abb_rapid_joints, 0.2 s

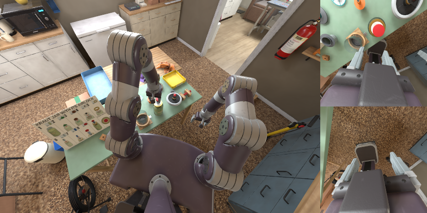R joints 0 41 33 100 1 6 -1, 394 -189 139, 1 0 -100, 1 -100 0, 94. L joints -4 34 -8 130 -1 20 8, 406 168 299, 6 0 -100, 6 -100 0, 55. Torso joints 935. Base. Camera 7 18 935, 48 14 -87, 27 -96 0
T_ROB_R: MoveAbsJ [0.0,41.4,32.5,99.8,0.7,5.8,-1.3], vmax, fine, tool0;
T_ROB_R: g_MoveTo 94.0;
T_ROB_L: MoveAbsJ [-3.7,34.1,-7.7,130.2,-0.7,19.6,7.9], vmax, fine, tool0;
T_ROB_L: g_MoveTo 55.1;
Set_torso [935.4];
Set_base [0.0,0.0,0.0];

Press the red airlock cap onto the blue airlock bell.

T_ROB_R: MoveAbsJ [0.0,41.5,32.5,99.7,0.6,5.8,-1.2], vmax, fine, tool0;
T_ROB_L: MoveAbsJ [-3.7,30.6,-7.0,134.3,-0.7,19.0,8.0], vmax, fine, tool0;
